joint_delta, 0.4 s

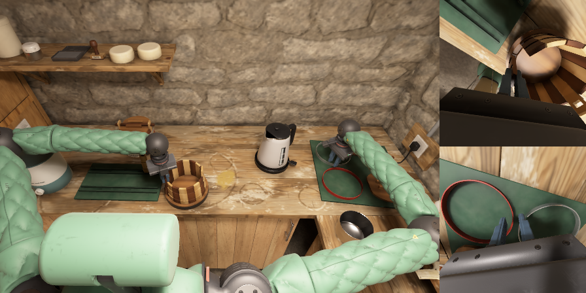R joints 120 82 -123 88 -86 86 -103, 681 -775 982, 0 0 -100, 95 31 0, 26. L joints 106 35 -100 126 100 -82 -71, 572 23 1039, 0 0 -100, 33 -94 0, 8. Torso joints 642. Base. Camera -91 -176 1873, 71 -4 -70, -5 -100 0

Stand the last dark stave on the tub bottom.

L497494499496497501503492 B500500500
